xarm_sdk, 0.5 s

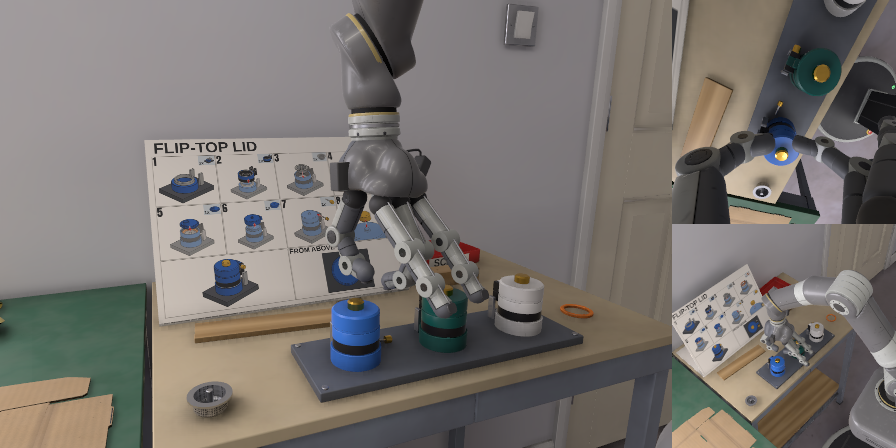R 538 -3 103, -6 -1 -100, -98 -18 6, 20, tips 0 -23 158, 30 120 161, 0 20 160, -30 121 160. Base. Camera 93 319 303, 84 -50 -22, -51 -86 0
arm.set_servo_cartesian([537.9, -3.3, 102.9, 176.6, 0.0, -79.7])
arm.set_gripper_position(109)
arm.move_thumb(0.0, -22.7, 157.9)
arm.move_index(30.3, 119.7, 161.2)
arm.move_middle(0.0, 20.1, 160.3)
arm.move_ring(-30.3, 121.2, 160.2)
base.move(0.0, 0.0, 0.0)

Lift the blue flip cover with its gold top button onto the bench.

arm.set_servo_cartesian([531.1, 28.2, 117.1, 179.4, 0.1, -58.7])
arm.set_gripper_position(107)
arm.move_thumb(0.0, -21.7, 157.9)
arm.move_index(30.3, 123.9, 157.9)
arm.move_middle(0.0, 20.3, 160.2)
arm.move_ring(-30.3, 124.9, 156.7)
base.move(0.2, 0.0, 0.0)
